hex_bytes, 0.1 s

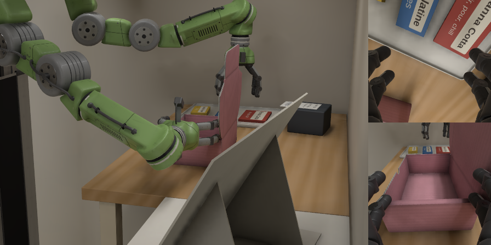R 17 365 1341, 27 10 96, 96 0 -27, 112, tips 18 -65 147, 18 64 147, -18 64 147, -18 -64 147. L 173 361 1766, -2 100 -1, 99 2 16, 101, tips 19 58 147, 18 -58 147, -18 -58 147, -18 58 147. Base. Camera 464, 0 25 97, 100 0 0

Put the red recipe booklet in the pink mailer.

8008008008008008001B58008008008008008008008008008008008008CC8D58407FF80391F333800800800800800800800800800800800800800800800
